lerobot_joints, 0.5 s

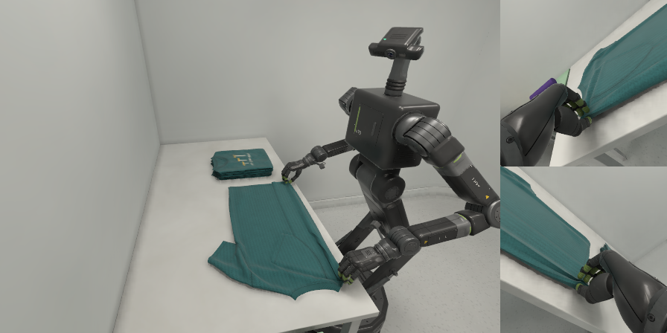R joints -44 19 3 126 -2 -25 21, 267 -275 27, 36 0 -93, 93 0 36, 9, tips 15 36 124, 22 59 125, 4 60 125, -12 60 122, -27 61 109. L joints -46 23 13 122 21 -21 6, 265 339 28, 36 0 -93, -93 -1 -36, 8, tips 16 -36 124, 21 -59 126, 4 -60 125, -12 -60 122, -27 -60 109. Torso joints 391. Base. Camera 704 867 784, -17 -86 -48, -98 19 0
{"right_j1.pos": -44.1, "right_j2.pos": 19.4, "right_j3.pos": 3.0, "right_j4.pos": 126.3, "right_j5.pos": -1.6, "right_j6.pos": -24.9, "right_j7.pos": 21.1, "right_grip.pos": 9, "right_thumb_x.pos": 14.8, "right_thumb_y.pos": 35.9, "right_thumb_z.pos": 123.7, "right_index_x.pos": 21.7, "right_index_y.pos": 59.4, "right_index_z.pos": 124.9, "right_middle_x.pos": 4.4, "right_middle_y.pos": 59.7, "right_middle_z.pos": 125.0, "right_ring_x.pos": -12.2, "right_ring_y.pos": 59.9, "right_ring_z.pos": 121.9, "right_little_x.pos": -27.4, "right_little_y.pos": 61.2, "right_little_z.pos": 109.1, "left_j1.pos": -46.1, "left_j2.pos": 23.1, "left_j3.pos": 13.0, "left_j4.pos": 122.4, "left_j5.pos": 20.8, "left_j6.pos": -20.8, "left_j7.pos": 6.3, "left_grip.pos": 9, "left_thumb_x.pos": 15.5, "left_thumb_y.pos": -36.4, "left_thumb_z.pos": 123.9, "left_index_x.pos": 20.7, "left_index_y.pos": -59.3, "left_index_z.pos": 125.6, "left_middle_x.pos": 4.1, "left_middle_y.pos": -59.8, "left_middle_z.pos": 125.1, "left_ring_x.pos": -12.2, "left_ring_y.pos": -59.8, "left_ring_z.pos": 121.6, "left_little_x.pos": -27.5, "left_little_y.pos": -60.4, "left_little_z.pos": 109.2, "t1.pos": 390.6, "forward.pos": 0.0, "left.pos": 0.0, "turn_left.pos": 0.0}

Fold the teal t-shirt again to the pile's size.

{"right_j1.pos": -43.3, "right_j2.pos": 21.1, "right_j3.pos": 2.4, "right_j4.pos": 128.3, "right_j5.pos": -0.1, "right_j6.pos": -31.5, "right_j7.pos": 21.1, "right_grip.pos": 29, "right_thumb_x.pos": 15.0, "right_thumb_y.pos": 25.7, "right_thumb_z.pos": 123.7, "right_index_x.pos": 20.8, "right_index_y.pos": 67.3, "right_index_z.pos": 124.9, "right_middle_x.pos": 4.3, "right_middle_y.pos": 67.9, "right_middle_z.pos": 125.1, "right_ring_x.pos": -12.2, "right_ring_y.pos": 68.0, "right_ring_z.pos": 121.9, "right_little_x.pos": -27.5, "right_little_y.pos": 70.2, "right_little_z.pos": 109.2, "left_j1.pos": -45.3, "left_j2.pos": 23.9, "left_j3.pos": 13.4, "left_j4.pos": 124.3, "left_j5.pos": 21.0, "left_j6.pos": -27.5, "left_j7.pos": 7.2, "left_grip.pos": 27, "left_thumb_x.pos": 15.5, "left_thumb_y.pos": -26.9, "left_thumb_z.pos": 124.4, "left_index_x.pos": 20.7, "left_index_y.pos": -66.5, "left_index_z.pos": 125.0, "left_middle_x.pos": 4.1, "left_middle_y.pos": -66.3, "left_middle_z.pos": 125.2, "left_ring_x.pos": -12.2, "left_ring_y.pos": -67.6, "left_ring_z.pos": 121.6, "left_little_x.pos": -27.6, "left_little_y.pos": -69.5, "left_little_z.pos": 109.2, "t1.pos": 390.6, "forward.pos": 0.1, "left.pos": 0.1, "turn_left.pos": 0.0}
